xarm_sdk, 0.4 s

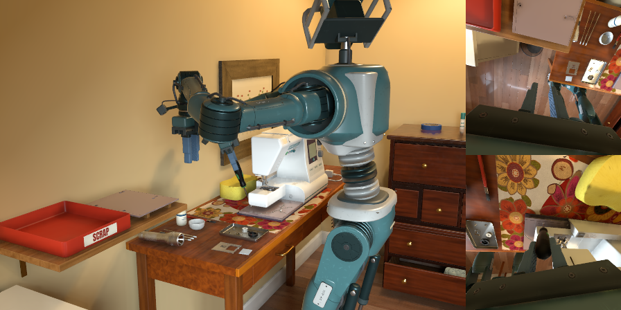R 509 -185 947, -28 -18 -94, 40 -91 5, 25. L 357 329 1098, 0 0 -100, -1 -100 0, 23. Base. Camera -393 1389 1382, 49 -85 -21, -87 -50 -2
right.set_servo_cartesian([508.9, -184.9, 947.2, 176.9, 19.1, 22.7])
right.set_gripper_position(195)
left.set_servo_cartesian([356.6, 328.5, 1098.1, -179.9, -0.2, -0.4])
left.set_gripper_position(180)
base.move(0.0, 0.0, 0.0)

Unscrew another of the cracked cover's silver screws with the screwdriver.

right.set_servo_cartesian([509.4, -184.3, 949.9, 171.2, 17.0, 4.6])
right.set_gripper_position(2)
left.set_servo_cartesian([356.6, 328.3, 1098.0, -179.9, -0.1, -0.4])
